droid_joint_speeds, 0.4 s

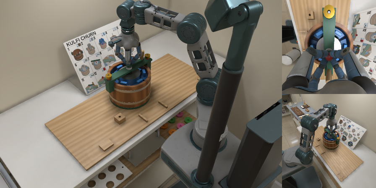R joints 43 -69 20 75 1 85 65, 553 64 237, 0 0 -100, 77 -64 0, 14, tips 0 -16 156, 16 0 156, 0 17 157, -17 0 156. Torso joints 583. Base. Camera -372 686 1039, 59 -44 -68, -60 -80 0

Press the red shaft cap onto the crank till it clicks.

[0.01, -0.01, 0.01, 0.03, -0.01, -0.05, 0.00, 1.00, 0.000, -0.047, 0.034, 0.070, 0.000, 0.064, 0.000, 0.074, 0.074, -0.070, 0.000, 0.065, 0.000, 0.000, 0.000, 0.000]
